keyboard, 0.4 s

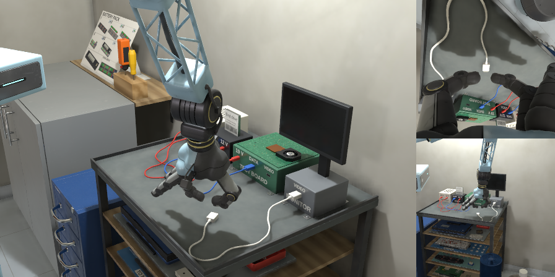R 1 604 987, 8 96 25, -90 -4 44, 20, tips 0 -23 158, 30 125 157, 0 21 160, -30 123 158. Base. Camera 676, 0 41 91, 100 0 0

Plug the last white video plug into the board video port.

> f40 w7 k9 q1 j5
